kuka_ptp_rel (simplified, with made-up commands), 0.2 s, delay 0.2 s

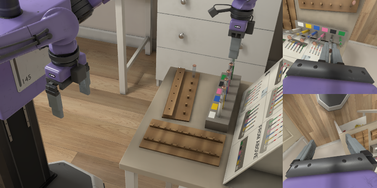R joints 135 43 77 125 94 106 -136, 333 -99 236, 0 0 -100, 0 100 0, 94. L joints 133 53 38 72 -23 -97 45, 567 427 162, 3 -16 -99, -20 97 -17, 12. Torso joints 646. Base. Camera 874 -639 856, -41 66 -63, 85 52 -1

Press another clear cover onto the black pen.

R: PTP_REL {A1 -0.01, A2 0.08, A3 -0.05, A4 0.01, A5 -0.02, A6 0.00, A7 -0.07}
L: PTP_REL {A1 -0.07, A2 -1.73, A3 -0.94, A4 0.86, A5 -1.88, A6 0.57, A7 1.54}
L: GRIP(0.0)
